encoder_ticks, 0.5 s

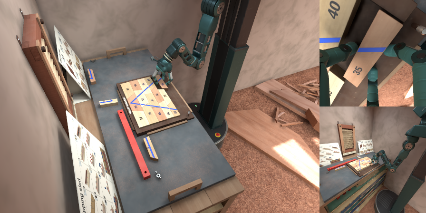R joints -20 6 137 -14 -98 -168, 415 88 55, 10 0 -99, -99 0 -10, 46, tips 0 -36 153, 25 14 151, -25 15 151. Torso joints 665. Base. Camera 815 1003 872, -27 -64 -72, -92 38 1
1821,2112,3602,1886,934,141,46,0,-36,153,25,14,151,-25,15,151,665,0,0,2048

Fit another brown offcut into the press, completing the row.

1818,2104,3610,1882,946,143,56,0,-37,152,31,18,152,-32,18,152,665,0,0,2048
